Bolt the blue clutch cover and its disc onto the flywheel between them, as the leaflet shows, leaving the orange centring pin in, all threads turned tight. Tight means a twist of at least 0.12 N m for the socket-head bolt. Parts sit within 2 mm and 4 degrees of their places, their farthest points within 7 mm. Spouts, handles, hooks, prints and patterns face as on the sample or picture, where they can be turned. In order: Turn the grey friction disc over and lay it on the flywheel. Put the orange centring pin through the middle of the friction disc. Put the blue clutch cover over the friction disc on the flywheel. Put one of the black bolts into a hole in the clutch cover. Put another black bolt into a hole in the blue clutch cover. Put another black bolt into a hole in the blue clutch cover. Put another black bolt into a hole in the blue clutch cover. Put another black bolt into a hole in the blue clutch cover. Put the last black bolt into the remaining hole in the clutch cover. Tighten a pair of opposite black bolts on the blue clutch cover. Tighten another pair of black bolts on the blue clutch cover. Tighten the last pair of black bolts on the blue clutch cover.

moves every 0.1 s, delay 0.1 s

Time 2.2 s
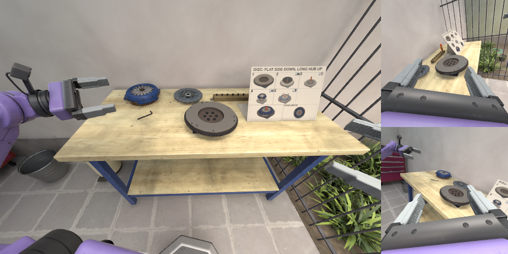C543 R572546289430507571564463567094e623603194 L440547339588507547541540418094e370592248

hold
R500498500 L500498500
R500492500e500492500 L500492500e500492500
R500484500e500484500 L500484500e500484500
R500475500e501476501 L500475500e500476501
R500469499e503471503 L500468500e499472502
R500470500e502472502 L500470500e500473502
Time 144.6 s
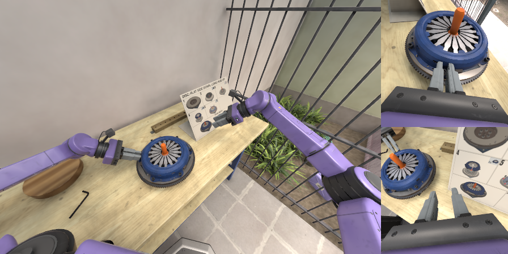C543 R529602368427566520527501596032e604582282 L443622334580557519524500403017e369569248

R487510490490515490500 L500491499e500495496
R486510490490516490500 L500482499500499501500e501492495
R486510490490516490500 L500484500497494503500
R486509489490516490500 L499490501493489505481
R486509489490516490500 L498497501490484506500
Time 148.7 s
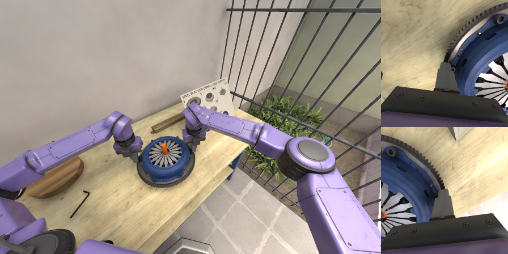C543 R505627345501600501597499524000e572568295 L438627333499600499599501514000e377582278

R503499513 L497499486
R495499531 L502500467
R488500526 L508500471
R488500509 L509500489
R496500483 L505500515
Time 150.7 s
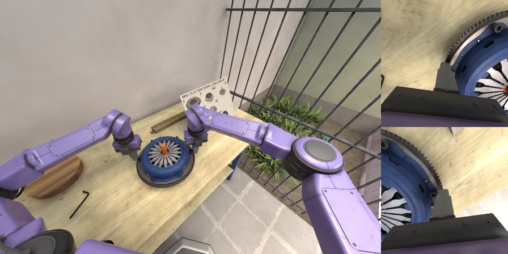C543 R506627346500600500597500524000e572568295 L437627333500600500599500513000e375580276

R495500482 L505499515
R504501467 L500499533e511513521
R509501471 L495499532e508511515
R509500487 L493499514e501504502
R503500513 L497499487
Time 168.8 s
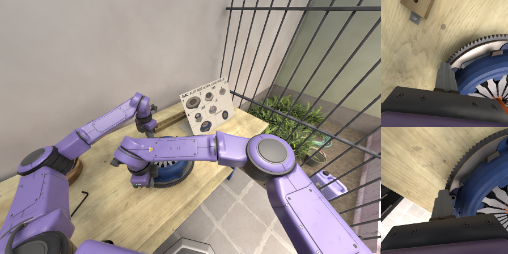C543 R463627304500600500494500600000e545562292 L447627362500600500589500455000e393585300

R502500514 L510501496
R496500513500497500500 L514502502
R491501512 L515502508
R487501511 L515502511
R486501511 L515502512
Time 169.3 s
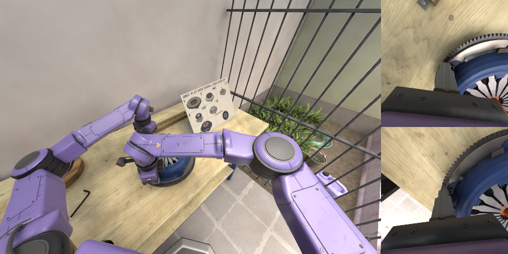C542 R466627307502600498482502598000e548562294 L447627361498600501595502467000e393586301

R487502512502501503500
L515502512
R495502513
hold
hold
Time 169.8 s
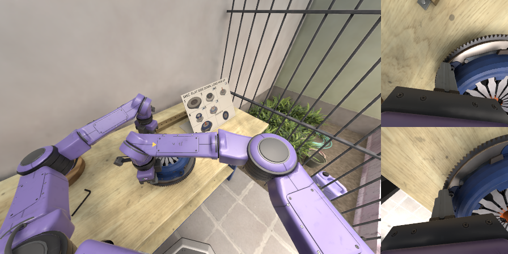C542 R465627308503600498484502599000e545562295 L448627363497600498594503467000e395585303

R492501509 L517502509502502496500
R489501504 L519501509
R491501498 L519500508
R499501495 L519500507
R516501497
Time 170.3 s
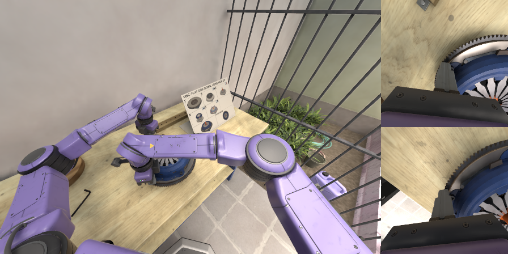C542 R463627306502600499484501599000e545562294 L449627362496600498594503467000e397585303

R531500503
R530499511 L520500505
R520500515 L519500506
R506501515 L518501507
R497501514 L516502507
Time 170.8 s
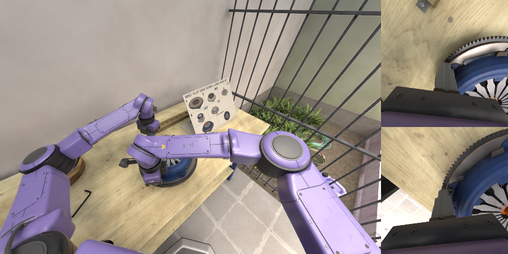C543 R470627306500600500483500599000e556562294 L452627362497600499594502466000e400585302

R492501513 L514502507
R487502511 L513502507
R486502511
hold
L513502507
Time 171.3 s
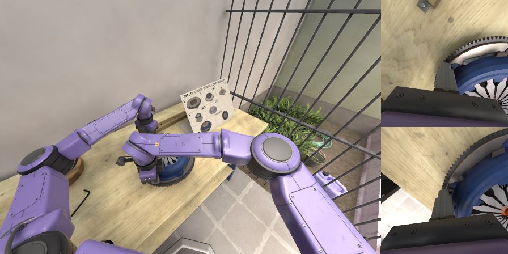C542 R465627308503600498483503599000e546562295 L448627363496600500594504467000e395585303

R491502513 L513502507
hold
hold
R488502508 L515501506
R485501504 L517500506e505507503
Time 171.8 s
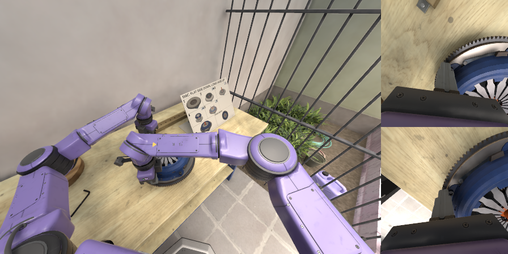C542 R465627307504600498484503599000e545562294 L448627363496600499594503466000e395585303

R487501498 L518500505
R496501494 L518499504
R514501497
R528501502
R528500511 L518500505
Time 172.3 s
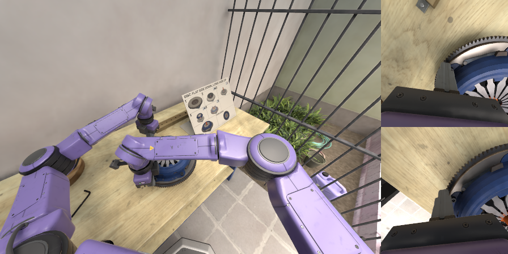C543 R464627304502600500483500599000e548562293 L451627361498600499594502466000e398586302

R518500515 L518500506
R505500515 L517501507
R497500514 L515502507
R492500513 L514502507
R487501512 L513502506
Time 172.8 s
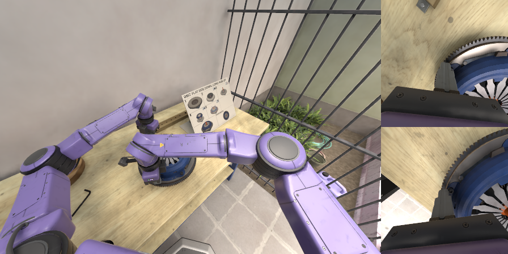C542 R468627308501600499483501599000e551562295 L449627363497600499594503466000e397586303

R487501511
R487501511
R487502511 L513502507
L513502507
R488502512
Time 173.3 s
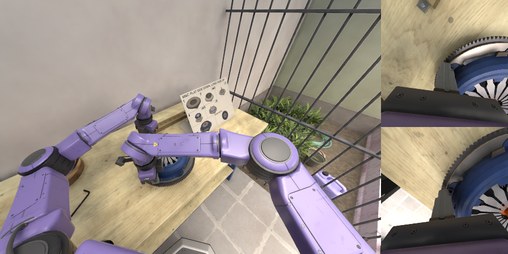C542 R466627308504600498484503599000e545562294 L447627363496600500594504466000e395586303

hold
R489502513503503505500 L513502507500505495500
R491502514503511504500 L514502506500513495500
R491501515503518504500 L515502506500521496500
R492501515503523504500 L516502505500525496500
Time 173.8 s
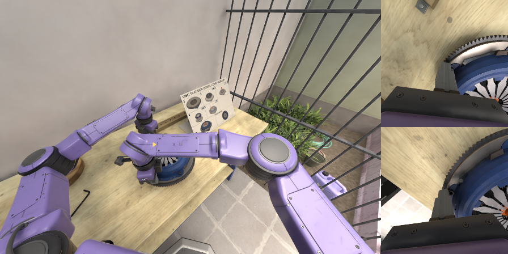C542 R465627307504600498489503599000e545562294 L448627363497600499593503462000e395586303

R493501516504525504500 L516502505500527496500
R494501517504525504500 L517502504500527496500
R495501518504525504500 L518502503499527496500
R496501519504526503500 L519502503499527496500
R497501520505526503500 L519502502499528496500
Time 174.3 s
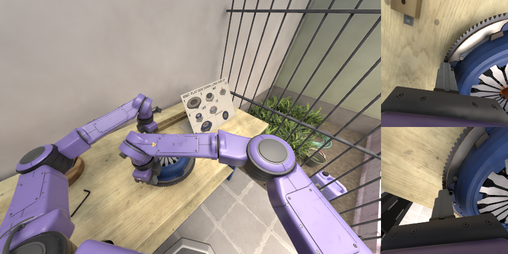C542 R464627307503600496523503597000e545564294 L449627364496600501574503433000e396584303

R498500520505526503500 L520502501498528496500
R499500521506526503500 L521502500498528496500
R501500522506526503500 L521502499497527496500e503503502
R502500522506522502500 L521502498497523496500
R503500521505514502500 L521502498497515496500
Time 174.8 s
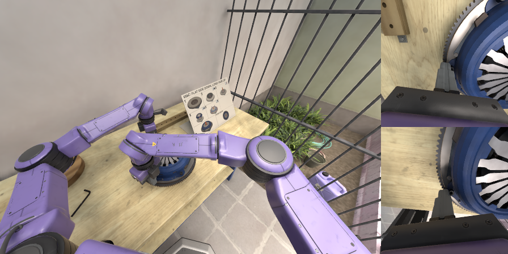C542 R464626307502600496556502583000e546565294 L451627364496600502544504410000e397582303

R504500521
hold
hold
hold
R501500509 L510501500
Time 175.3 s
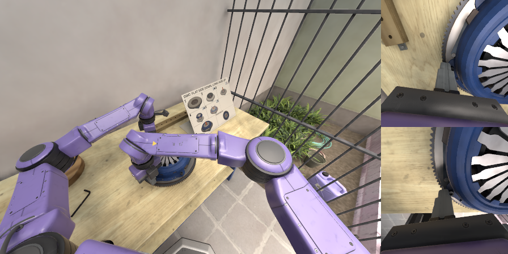C542 R463626307501600495566503575000e546566294 L451626364497600503533504406000e397582303

R496499500 L503499503
R496491499 L501491504
R497482499504499501500 L500482503
R500477500503494500500 L499478502500503498500
R503479499502487500500 L502480500500505499500
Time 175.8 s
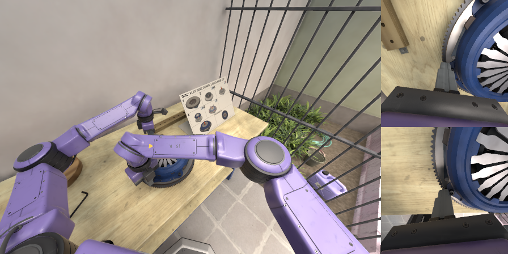C543 R460624305500600498566501575000e543564292 L450624364499600500532500405000e395581301

R510484500501481500500 L508484501500509500500
R517486502500477500500 L515486503500511500500
R523488505500476500500 L521488505500513500500
R526490505500475500500 L524490506500513500500
R527493504500475500500 L526493506500514500500
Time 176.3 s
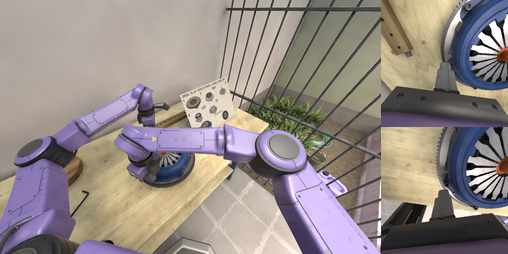C543 R465617306500600500544500590000e548559292 L454617365500600500520500402000e398577304

R528496504500475500500 L527496506500514500500
R528498504500475499500 L527498506500514500500
R528500505499475499500 L526500506500514500500
R527502505499476499500 L526501506500513500500
R527503504499476500500e526501500 L525503506500513500500
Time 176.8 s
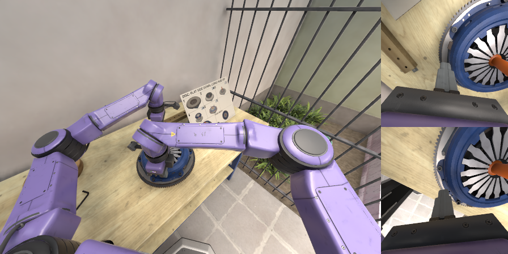C543 R477615308500600500509500600000e559556293 L465615367500600500499500400000e406575309

R527504504500475500500e526503500 L525504506500513500500
R527506504500475500500e525502499 L525506506500514500500
R526508504500475500500 L525508506500514500500
R525510504500475500500 L523511505500513500500e519507508
R522512504500476500500 L520513504501513500500
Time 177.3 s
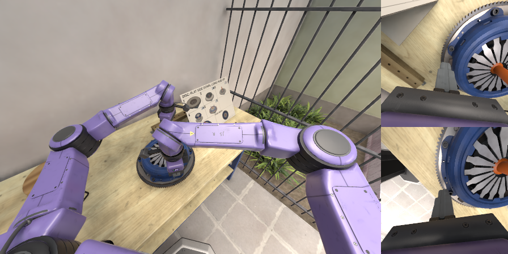C543 R488617310500600500473500596000e570556293 L475617370500600500480500402000e415574314

R519514503500477500500 L517514504501512499500
R514514502500479499500 L512513503500510499500
R509513501500482499500 L508513502500507500500
R504514500500488500500 L504514500500504500500
R501515500 L501514500
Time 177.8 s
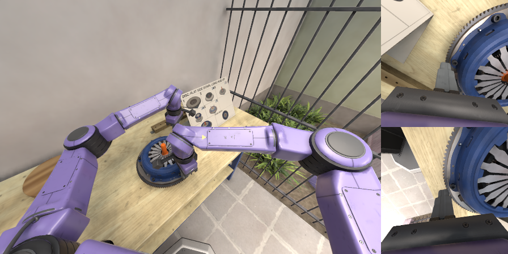C543 R495623311500600500443500582000e577558292 L482623372500600500464500407000e420577316

R500511500500498500500 L500511500
hold
hold
hold
hold
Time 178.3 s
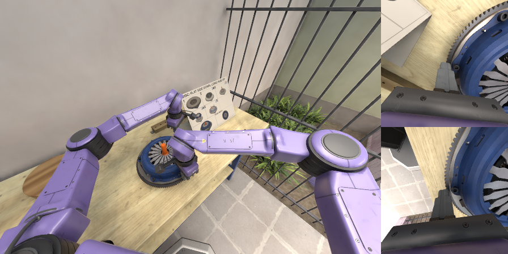C543 R496627311500600500439500579000e577559292 L482627372500600500463500407000e420579316

R497500505 L496500495
R492499508 L495500490
R480499498 L509500484
R472499484 L526499483
R478500480 L529499489499501500500
R492500485 L517499499
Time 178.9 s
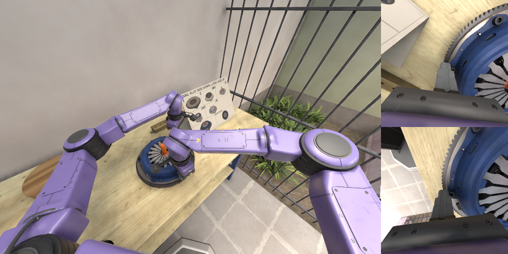C543 R491627310501600499439501579000e572559293 L484627368500600501463501407000e419580315

R513499502 L491498510
R527500518 L472500515
R521500523 L472501508
R504500515 L484501497
R482499496 L508500486e498504499
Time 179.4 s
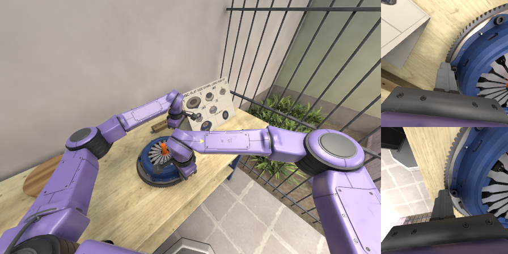C543 R495627312500600500439500579000e575559292 L482627371500600500462500407000e419579315

R471499481 L527499482e513505504
R476499479 L530499488
R492499485 L517498499
R513499502 L491498510
R527500518 L472500515
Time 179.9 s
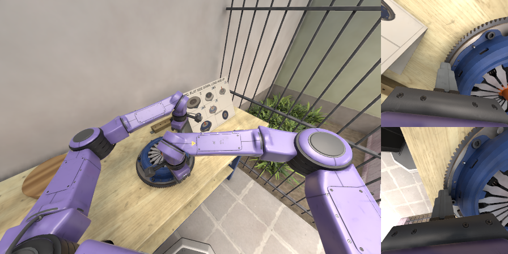C543 R489626308501600500439500579000e571559293 L489627367500600500462500407000e423580316

R521500523 L472501508
R503500515 L484501497
R482499496 L508500486
R471499481 L528499482
R476500479 L531499488
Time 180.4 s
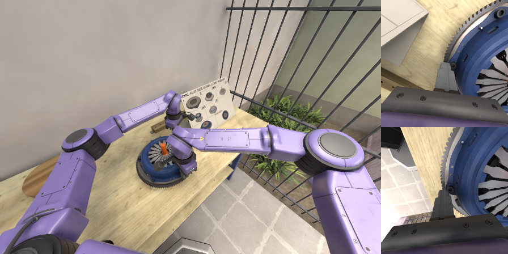C543 R494626312501600499439501579000e574559292 L481627370500600501462501407000e418579314

R492500485 L517499499
R513499502 L491498510
R527500517 L472500515e487500496
R521500522 L472501507e481504494
R503500514 L484501497e485504495
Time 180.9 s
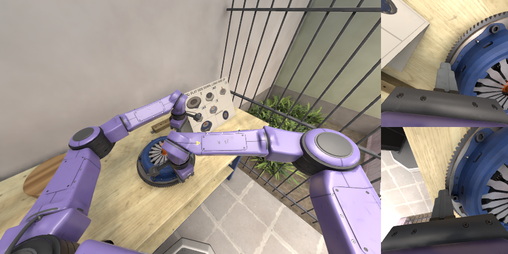C543 R493626310500600500439500579000e575559293 L485626370500600500462500407000e421579316

R481499496 L508500486
R470499482 L527499483
R476500479 L530499488
R492500485 L517498499
R513499502 L491498510
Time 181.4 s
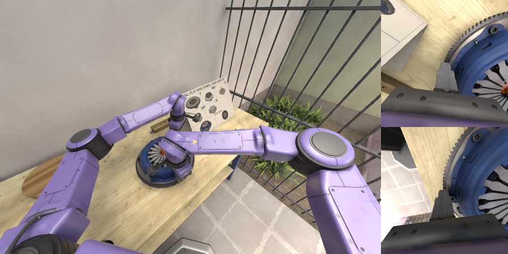C543 R489627309501600499439501579000e570559293 L487627367500600501462501407000e420580315

R527500517 L472499515
R521500522 L472501507
R503500515 L484501497
R481499497 L509500486
R471499482 L528499483
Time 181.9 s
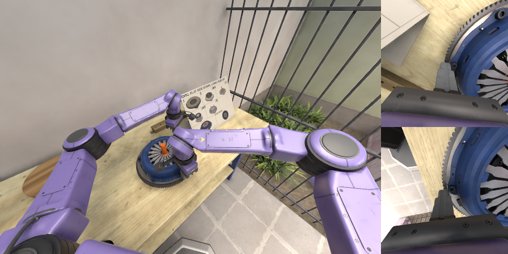C543 R495627313500600500439500579000e575559292 L481627370500600500462500407000e418579314

R477499479 L530499488
R492499485 L517499499
R513499502 L491498510e503501501
R527500518 L472500515
R521500523 L472501507
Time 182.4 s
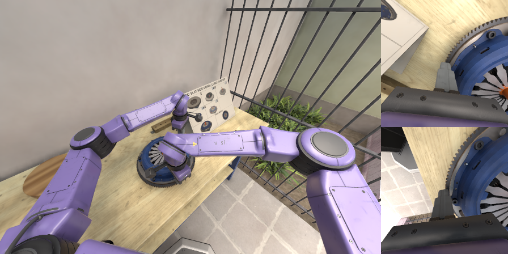C543 R491626308500600500439500579000e573559293 L488626369500600500462500407000e423579317

R503500515 L484501497
R481500496 L508500486
R471500481 L527499483
R476500479 L531499488
R492500485 L517499499
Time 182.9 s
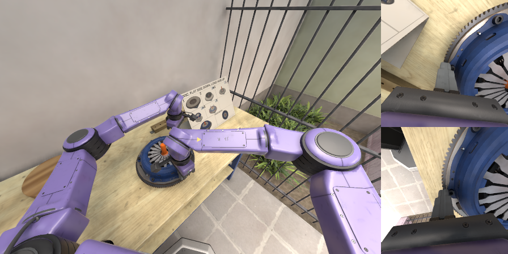C543 R491626310501600499439501579000e571559293 L484627368500600501462501407000e418579315

R513500502 L491498510
R527500517 L472499514
R521500522 L472500507
R503499515 L484501497
R482499497 L508500486e500505500
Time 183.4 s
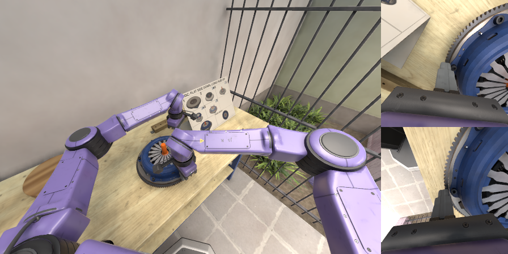C543 R495626312500600500439500579000e575559292 L482626371500600500462500407000e419578315

R471499482e476505505 L528500483
R476500479e483506504 L531500488
R489500483e498503501 L519500498
R512500501e516501498 L490499511
R528500518 L471499516
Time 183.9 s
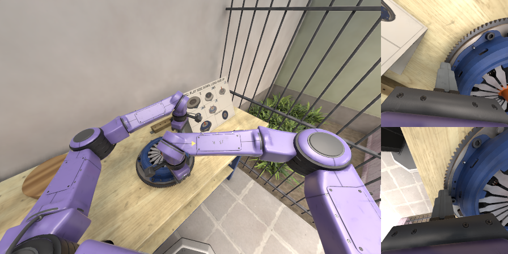C543 R489627308501600500439500579000e570560294 L489627367500600500462500407000e423580316

R527500520 L473500512
R515500512 L483500506
hold
hold
L500500500
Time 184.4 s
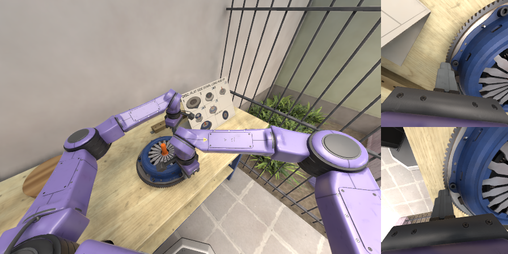C543 R497627313500600500439500579000e577560292 L481627371500600500462500407000e419579315

hold
R498500502 L500500498
R492499503 L499500492
R483499497500496500500 L507500487500496500500
R474499484500488500500 L524500484500488500500
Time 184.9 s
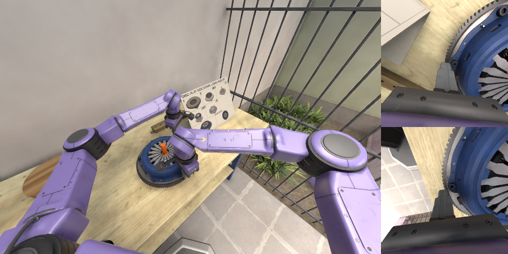C543 R496627313500600500439500579000e576560292 L480627371500600500462500407000e418579315

R477500477500481500500 L532500488499482500500
R484501475499476502500 L524500499499478499500
R503501492500476501500 L498500508500476499500
R517500515500476501500 L477500510500476499500
R518500526499480501500 L474501502500479500500
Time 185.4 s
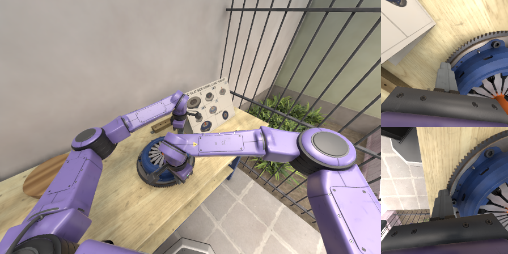C543 R491627308501600500421500562000e573559294 L488626369500600500486500401000e424580317

R506500522499485500500 L480500494500485500500
R494499508500491500500 L491499487500491500500
R488498497 L502498486e494505497
R488498490 L509497484e501503500
R487497485 L515497483e507503502
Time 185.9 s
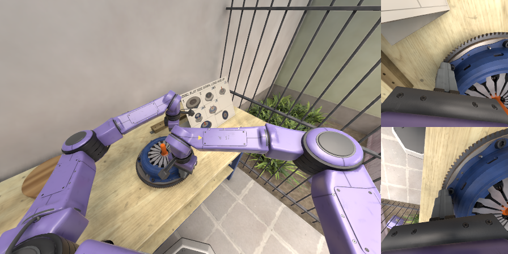C543 R493627313501600499410501544000e573558292 L480627368500600502507502400000e416581313

R487497483 L517496483
L517496483
R486498483
hold
hold
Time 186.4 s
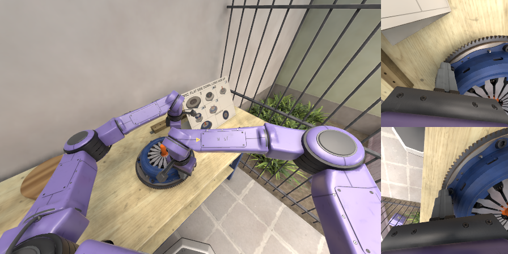C543 R493626311503600501411502545000e572556290 L482626366497600502508503400000e417581312

hold
R485498484498506504500 L510496482497509496500
R483498484498515504500 L509497481497518496500
R482498485499521504500 L509497481496524497500
R481498486499523504500 L508497481496526497500
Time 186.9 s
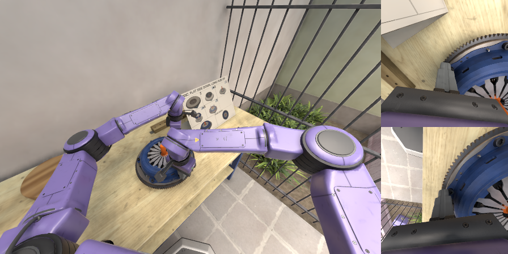C543 R493626311504600501415503552000e571556290 L482626367497600503500503400000e417581312

R480499488500524505500 L508498481496526497500
R480499491500524505500 L507498481495527497500
R479499493500524505500 L505499481495527497500
R479499495501524505500 L504499481495526497500
R479499497501524505500 L502500481495526498500
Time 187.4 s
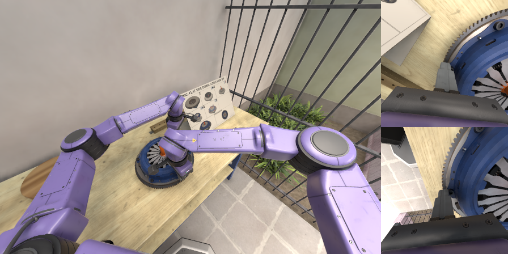C543 R491626310504600499439503579000e568558291 L482626367497600504464503407000e415579313

R479499498502525505500 L501500481494526498500e500500500
R479499500502525505500 L500500481494527498500e500501500
R479499502503523505500 L499501482494525498500
R480499503503516505500 L498501482494518499500
hold
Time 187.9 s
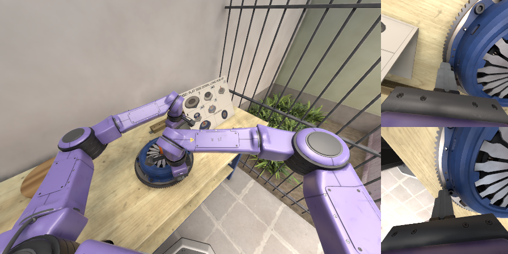C543 R489626310504600497471504596000e566559292 L482626367499600505432503426000e414578313

hold
hold
R483499505504500504500
hold
hold
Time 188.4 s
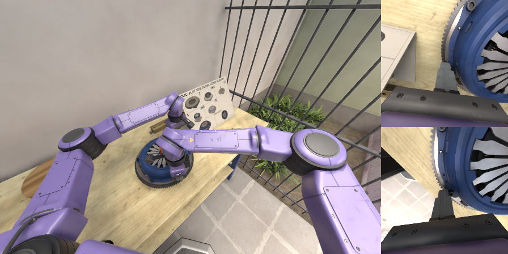C543 R489626310504600496479504598000e566560293 L482626367499600506427503432000e414578313

R492500500 L501501492
R498499496 L505499499
R499492495 L506492501
R500484496502500504500 L503483500497500499500
R505478499502503507500 L497473500502497496500
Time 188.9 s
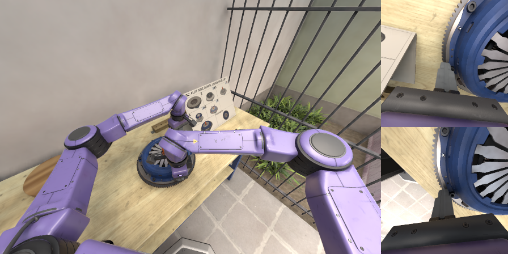C543 R491625309501600499478501598000e572560293 L487626368500600502427501432000e421577315

R509475502503506511500 L489471500507493492500
R514474507505509515500 L473470500510489488500
R519474510505511518500 L457471499512487486500
R524475513506512520500 L447472498513486485500
R529477513506512521540 L442475497514486485540
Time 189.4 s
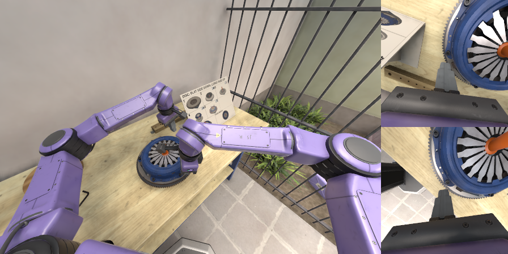C543 R496615312483598506489492599000e585560290 L477613368513598514437519425000e408576310

R532479514506512521540 L441477496514485486540
R532481515506512521540 L439480496514485486540
R533482516506512521540 L439480497514485486540e452504440
R533482516505512520536 L439481497514486485536e457499436
R533483515505511520500 L442481498514486486500
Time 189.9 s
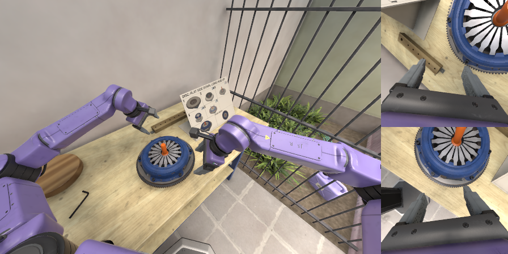C543 R509606318455587520511483598093e609569279 L451604367528588539461547421093e383578289

R531484514505511519500 L446482498513487486500
R525486512505509517500 L456483498513487487500
R519488510504508513500e518517474 L466486499511489488500
R511492506502505508500e511510484 L479491499508492492500
Re505507493 L489496500
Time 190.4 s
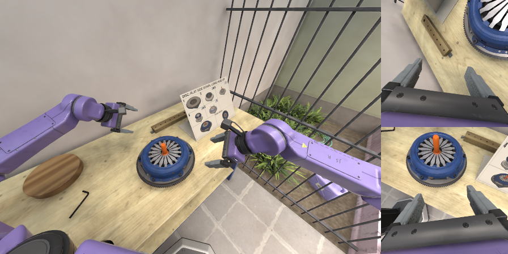C543 R520599324439572533529482594094e623577264 L431597367534573560487567427094e371574265

R502499502 Le499498495
L499500501
hold
hold
hold
